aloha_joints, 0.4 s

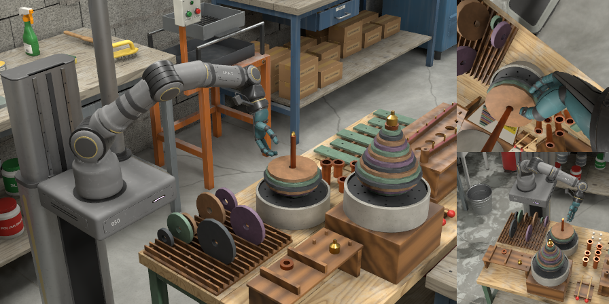R joints -33 47 53 83 -72 81 -69, 372 390 172, 92 -21 -32, -32 6 -95, 35, tips 13 18 105, 17 65 104, 3 66 104. Torso joints 579. Base. Camera 1501 -949 1089, -62 63 -47, 73 68 -4
[-0.571, 0.814, 0.925, 1.442, -1.250, 1.409, -1.198, 0.43, 0.013, 0.018, 0.105, 0.017, 0.065, 0.104, 0.003, 0.066, 0.104, 0.579, 0.000, 0.000, 0.000]

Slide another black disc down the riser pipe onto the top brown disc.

[-0.480, 0.777, 0.999, 1.365, -1.067, 1.538, -1.117, 0.38, 0.012, 0.018, 0.105, 0.017, 0.061, 0.105, 0.003, 0.061, 0.105, 0.578, 0.000, 0.000, 0.000]
